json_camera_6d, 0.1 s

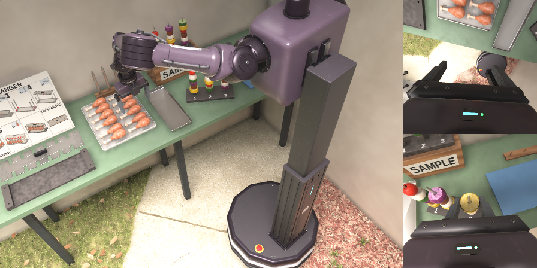R 114 -322 1695, -20 -3 98, 93 -31 18, 45. L -266 -126 1389, 7 65 76, 77 -51 37, 110. Base. Camera 1245, -7 -65 -76
{"right": {"position": [0.114, -0.322, 1.695], "rotation": [-0.297, -0.950, -0.094, 0.933, -0.309, 0.182], "gripper": 0.045}, "left": {"position": [-0.266, -0.126, 1.389], "rotation": [-0.628, -0.560, 0.540, 0.775, -0.513, 0.370], "gripper": 0.110}, "base": [0.000, 0.000, 0.000]}

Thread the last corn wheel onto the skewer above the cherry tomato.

{"right": {"position": [0.115, -0.315, 1.702], "rotation": [-0.297, -0.951, -0.088, 0.933, -0.309, 0.186], "gripper": 0.035}, "left": {"position": [-0.266, -0.125, 1.389], "rotation": [-0.628, -0.561, 0.539, 0.775, -0.513, 0.370], "gripper": 0.110}, "base": [0.000, 0.000, 0.000]}
